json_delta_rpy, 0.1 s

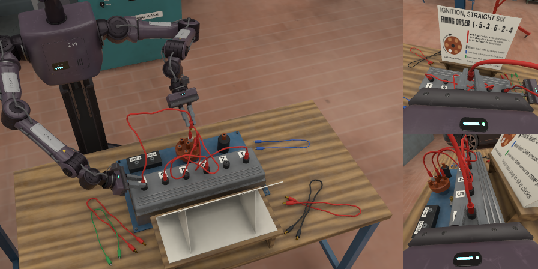R 627 158 167, 1 87 -50, 100 -2 -1, 23. L 586 379 391, 80 6 -59, 8 -100 0, 14. Base. Camera 1625 47 1590, -61 22 -76, 33 94 1

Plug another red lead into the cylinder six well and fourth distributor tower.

{"right": {"position": {"x": 0.4, "y": -2.7, "z": 1.2}, "rotation": {"roll": 0.1, "pitch": -0.2, "yaw": 0.0}}, "left": {"position": {"x": -0.8, "y": 0.2, "z": -0.1}, "grip": 0.00}}
